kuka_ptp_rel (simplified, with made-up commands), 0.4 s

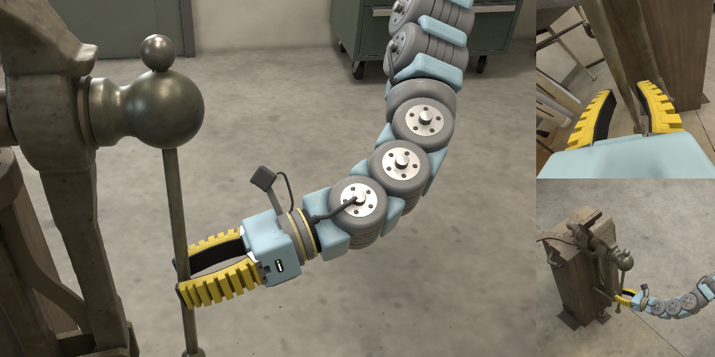R joints 13 13 14 5 -66 -19 -55, 430 -618 531, -23 -94 -23, -94 28 -19, 36. Torso joints 16. Base. Camera 816 -730 977, -68 41 -60, 51 86 0

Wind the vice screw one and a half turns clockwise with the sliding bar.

PTP_REL {A1 0.60, A2 0.44, A3 -0.17, A4 -0.57, A5 -1.71, A6 0.22, A7 1.33}
GRIP(2.1)
